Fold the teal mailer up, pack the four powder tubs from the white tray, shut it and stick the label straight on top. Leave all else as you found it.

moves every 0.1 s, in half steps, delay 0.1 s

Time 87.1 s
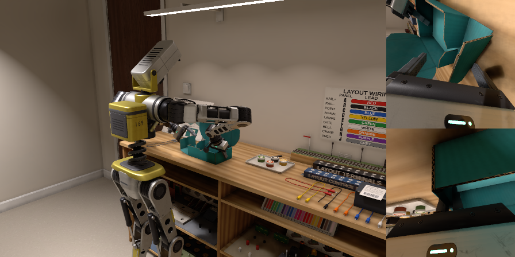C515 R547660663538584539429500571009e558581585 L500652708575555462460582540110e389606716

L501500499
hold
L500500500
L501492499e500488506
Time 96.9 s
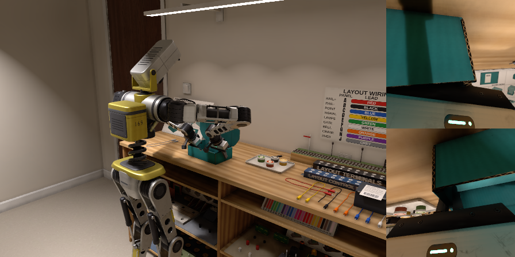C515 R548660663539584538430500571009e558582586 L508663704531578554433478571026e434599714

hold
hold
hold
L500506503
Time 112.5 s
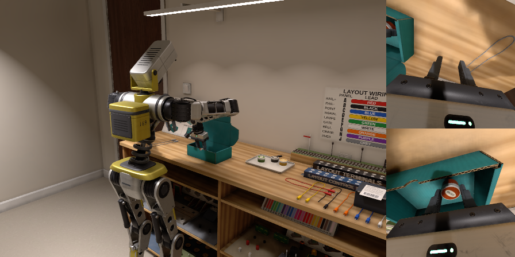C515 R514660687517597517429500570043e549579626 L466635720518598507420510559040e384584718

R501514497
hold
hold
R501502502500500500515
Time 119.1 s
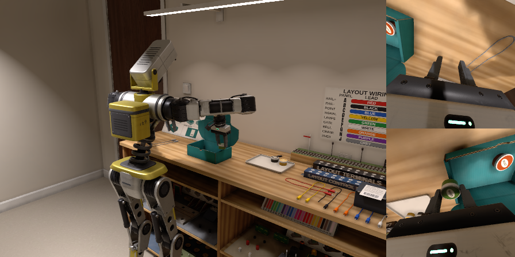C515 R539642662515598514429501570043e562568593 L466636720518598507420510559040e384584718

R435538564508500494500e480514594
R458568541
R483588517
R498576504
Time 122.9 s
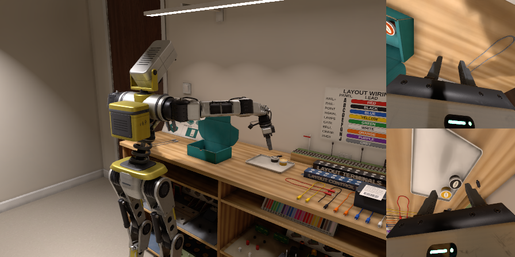C515 R614644655523597495519500598067e560575603 L466635720518598507420510559040e384584718

R529516507502516499500
R508522502
R503514498
R502504499499500498500
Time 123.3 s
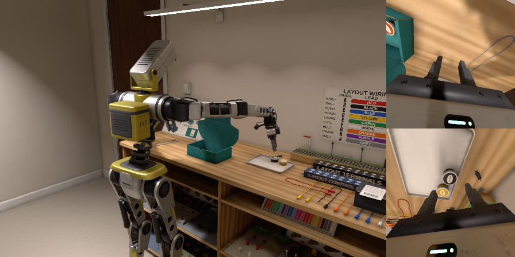C515 R620647656523597494529500596067e558579609 L466635720518598507420510559040e384584718

R501500502
hold
hold
R501530502
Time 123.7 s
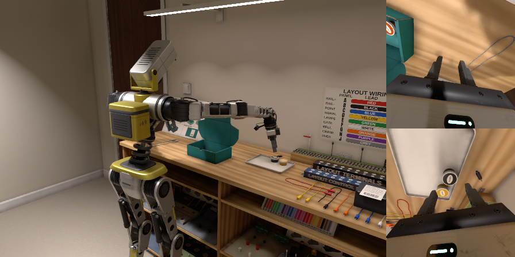C515 R620647656523597493529500596067e558579610 L466635720518598507420510559040e384584718

R501560502
R501564502
R500548500
R500532500
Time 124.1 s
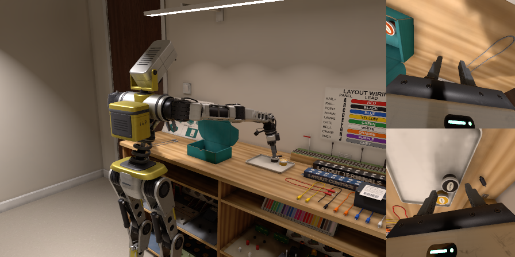C515 R620658656523597493529500596067e554587615 L466635720518598507420510559040e384584718

R500520500
R501510502
hold
hold
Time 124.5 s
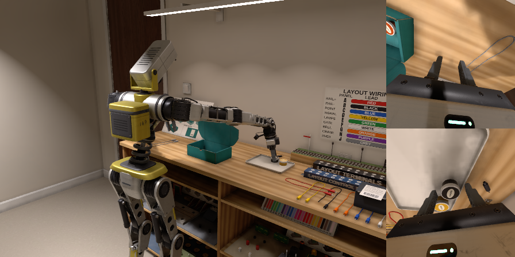C515 R620662656523597493529500596067e552589618 L466635720518598507420510559040e384584718

R500500500500500500460
R500500500500500500460
R499500498500500500460
R500500500500500500490
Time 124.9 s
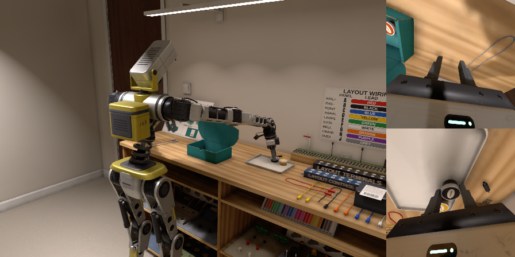C515 R620662656523597493529500596043e552589618 L466635720518598507420510559040e384584718

R500500500500500500490
R498500501500500500490
hold
hold
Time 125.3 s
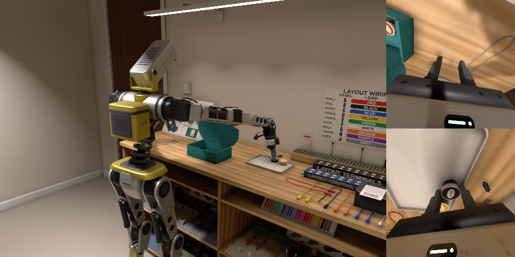C515 R620662656523597493529500596043e553589617 L466635720518598507420510559040e384584718

hold
hold
R497470499
R491442497e535444452
R487428495
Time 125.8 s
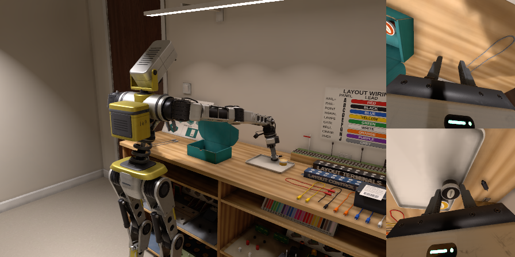C515 R620658657524597493529500596043e554587615 L466635720518598507420510559040e384584718

R473444492499488503500
R458462492499472503500
R443476488500464500500
R432482486500462500500
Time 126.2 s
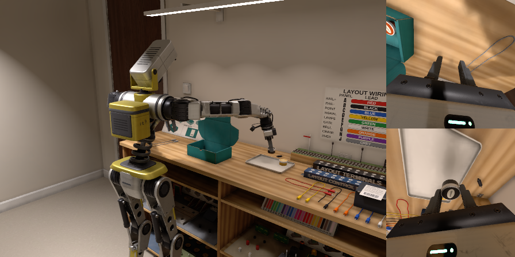C515 R613647655524597496516500599043e561575601 L466636720518598507420510559040e384584718

R427486485500460500500
R427486485499460503500
R428486487499460503500e500482447
R426486488498460501500
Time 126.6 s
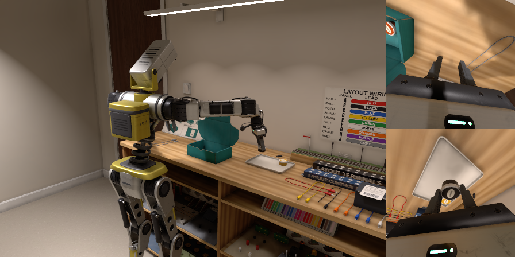C515 R595643651524597504483500599043e563570582 L466635720518598507420510559040e384584718

R419490492498462501500
R413492497498462504500
R403494504497462507500
R390496510495462511500
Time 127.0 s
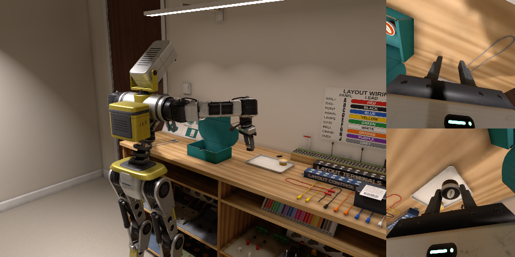C515 R577641650520597510456500590043e562569575 L466635720518598507420510559040e384584718

R385500521494462512500
R391502532494464512500e502488542
R402502551496474505500
R412500573502486499500
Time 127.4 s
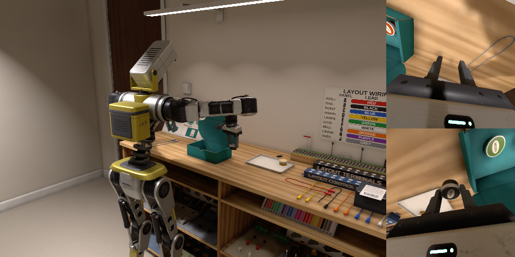C515 R553641657512599510435500576043e563567584 L466635720518598507420510559040e384584718

R419502587505492497500
R427502594507494495500
R429502595507494495500e471496610
R431502597507494495500
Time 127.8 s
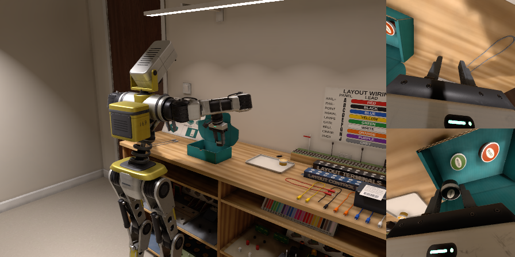C515 R537642676514598514431500573043e559567607 L466635720518598507420510559040e384584718

R432512595504494495500
R436526590504496495500
R456558562505496497500
R479592529e475550537
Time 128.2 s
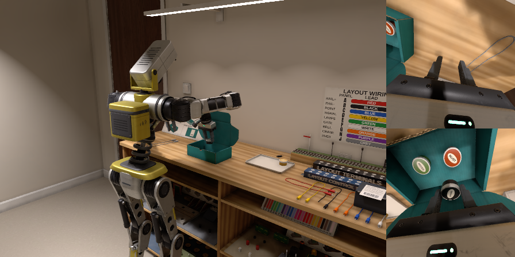C515 R524648694517597516429501570043e549572626 L466636720518598507420510559040e384584718

R496586508e487542516
R501554502
R502526499
R502514499
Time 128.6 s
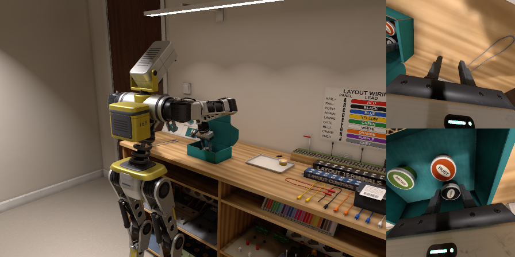C515 R523661696517597517428500570043e547579629 L466635720518598507420510559040e384584718

R502508499
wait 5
R502502499
hold
hold
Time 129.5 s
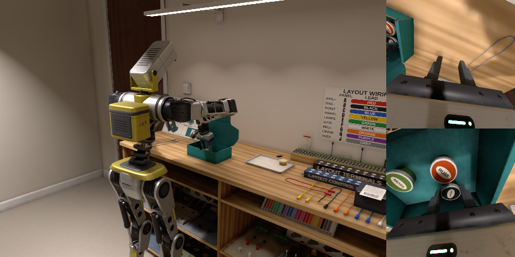C515 R523662696517597518428500570043e547579629 L466635720518598507420510559040e384584718

R502502499500500500515
hold
hold
hold
R499480498
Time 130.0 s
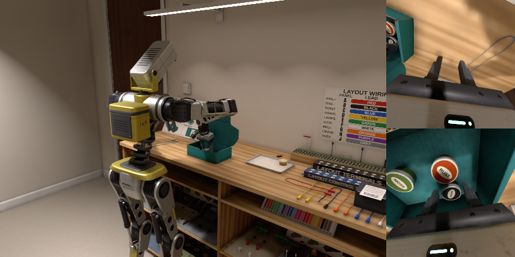C515 R523662695517597518428500570058e547579629 L466635720518598507420510559040e384584718

R499434498
R511404488e519444475 Le502500499
R530412460497500502500e532442451
R550438432495502503503
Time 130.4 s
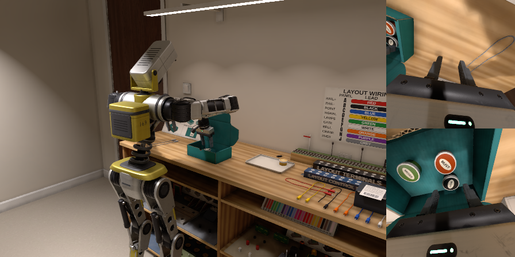C515 R525648693517597518428500570058e551570623 L466635720518598507420510559040e384584718

R563470412496502505500
R569488406495500506500
R571496402493500505500
R572498404493502505504e523496396
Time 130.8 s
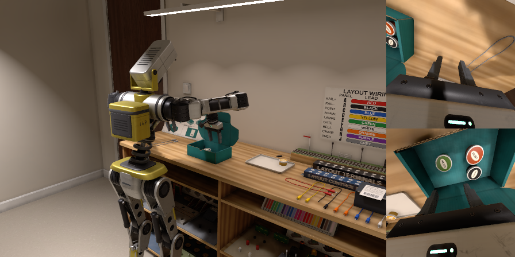C515 R536642677514598515429499570061e559568607 L466635720518598507420510559040e384585718

R574498407493502505500e514496398
R581498417e507502401
R594498432500502500500e502508411 Le498494501
R607498451504504495500e497510429
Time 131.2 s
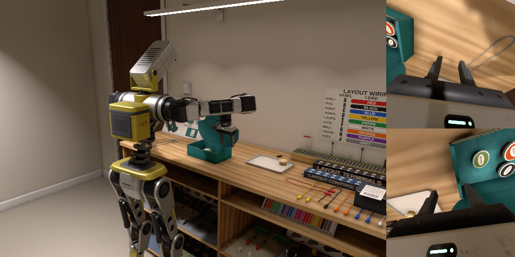C515 R553641657511599511429500571065e563567584 L466635720518598507420510559040e384585718

R614500468506506491500e496508452
R619502479506506491500e497508471
R621502485505506494500e498506487
R619504486504506495500e501502504
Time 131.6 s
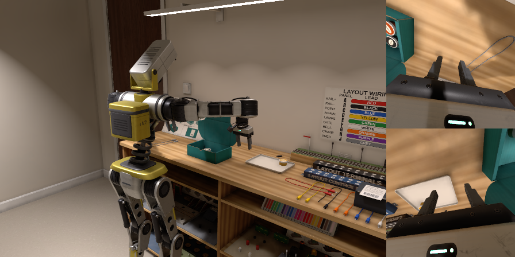C515 R580641649516598515432500573065e562570571 L466635720518598507420510559040e384584718

R617506487502506496500
R619508489502506499500
R619510489500506500500
R612508490499506498500
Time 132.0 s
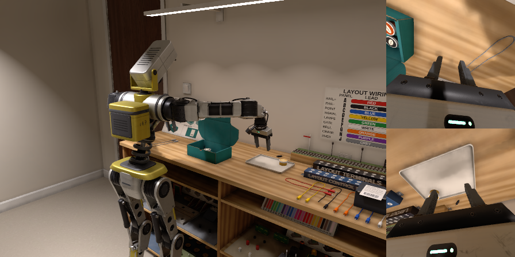C515 R606643646518597516435499576065e563571578 L466635720518598507420510559040e384584718

R595506493
R581506495501504497500
R567510495502504499500
R537518497
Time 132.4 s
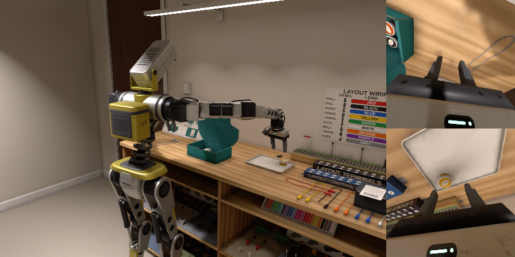C515 R626644644519597515438500579065e562576591 L466635720518598507420510559040e384584718

R510522500
R499514503
hold
hold
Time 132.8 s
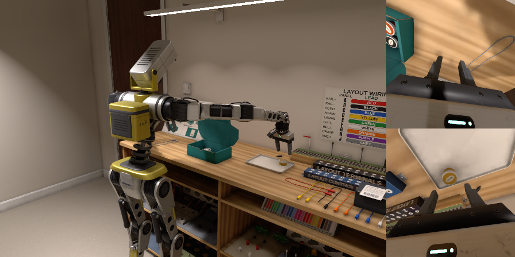C515 R629648644519597516438499579065e562579594 L466635720518598507420510559040e384584718

hold
hold
R499530498498502501500
R499558498
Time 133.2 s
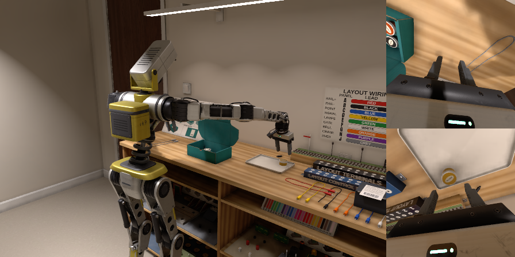C515 R629648644519597515439500579065e562579594 L466635720518598507420510559040e384584718

R500564500
R500548500
R500532500
R500520500
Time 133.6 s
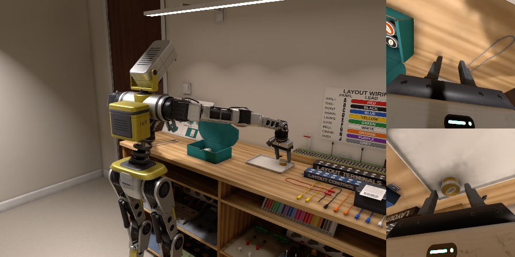C515 R629661644519597515439500579065e560587600 L466635720518598507420510559040e384584718

hold
R500502500
R500500500499500498460
R500500500499500498460
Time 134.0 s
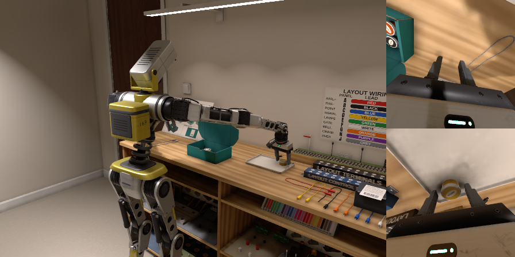C515 R629662644519597514439500579054e559587600 L466635720518598507420510559040e384584718

R500500500500500500460
R500500500500500500490
R500500500500500500490
R500500500500500500490
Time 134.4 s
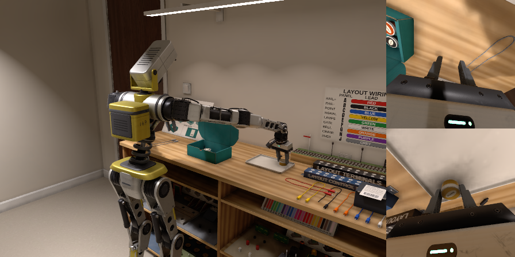C515 R629662644519597514439500579043e559587600 L466635720518598507420510559040e384584718

R500500500
hold
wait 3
R492452503e512458465
R478410503e522422436
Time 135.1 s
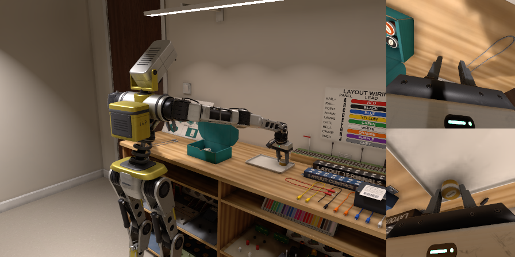C515 R628661644519597514439500579043e561584597 L466635720518598507420510559040e384584718

R450418501500498500500e518432420
R424454506501496502500e508454424
R409474512501494502500
R394478512501494502500
